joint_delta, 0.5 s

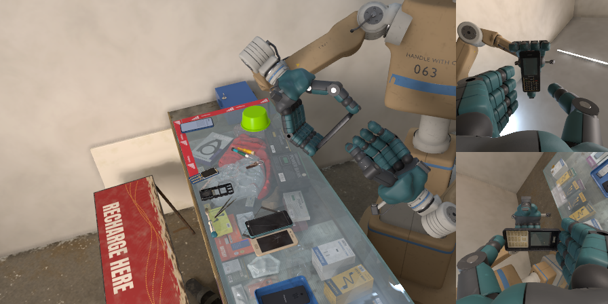R joints 45 49 93 -76 97 -60, 550 -207 395, 11 81 -58, 26 -59 -77, 118, tips 0 -74 180, 43 70 183, 14 70 183, -14 70 183, -43 70 183. L joints 40 -6 60 123 -81 161, 560 -123 356, -11 -82 56, 95 7 30, 69, tips 0 49 180, 43 -46 183, 14 -46 183, -14 -46 183, -43 -46 183. Torso joints 543. Camera 1428 86 1037, -65 -46 -61, -50 86 -12

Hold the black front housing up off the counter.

R514486492496510493485t500516501i500494501m500494501r500494501l500494501 L500500500500500500501t500500500i500500500m500500500r500500500l500500500
